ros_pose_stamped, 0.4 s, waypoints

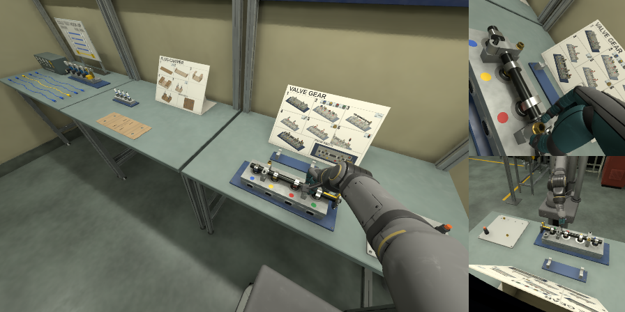R 424 140 106, -1 0 -100, 93 37 -1, 12, tips 12 22 104, 13 56 105, 6 36 59. Base. Camera 10 199 596, 62 35 -71, 49 -87 0
pose: {position: {x: 0.4245, y: 0.1403, z: 0.1063}, orientation: {x: -0.559, y: -0.829, z: 0.004, w: 0.006}}
gripper: {position: 0.0115}
thumb: {thumb_x: 0.0124, thumb_y: 0.0222, thumb_z: 0.1042}
index: {index_x: 0.0127, index_y: 0.0564, index_z: 0.1053}
middle: {middle_x: 0.0055, middle_y: 0.0363, middle_z: 0.0593}
base: {forward: 0.0000, left: 0.0000, turn_left: 0.000}

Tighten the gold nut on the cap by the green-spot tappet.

pose: {position: {x: 0.4256, y: 0.1400, z: 0.1062}, orientation: {x: -0.093, y: -0.996, z: 0.000, w: 0.001}}
gripper: {position: 0.0120}
thumb: {thumb_x: 0.0116, thumb_y: 0.0217, thumb_z: 0.1042}
index: {index_x: 0.0123, index_y: 0.0556, index_z: 0.1052}
middle: {middle_x: 0.0047, middle_y: 0.0371, middle_z: 0.0617}
base: {forward: 0.0000, left: 0.0003, turn_left: 0.000}
